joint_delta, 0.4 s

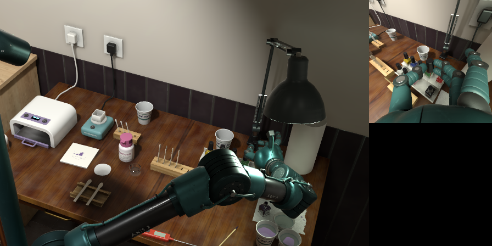R joints 5 60 70 -73 10 46, 741 250 187, 19 93 -32, 98 -19 5, 12, tips 0 -17 144, 35 78 145, 12 14 147, -12 14 146, -35 86 142. Camera -64 -776 1299, 35 69 -63, 91 -41 6

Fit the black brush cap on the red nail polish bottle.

R490634231449505669488t500509497i500499499m500492497r500493497l500503498
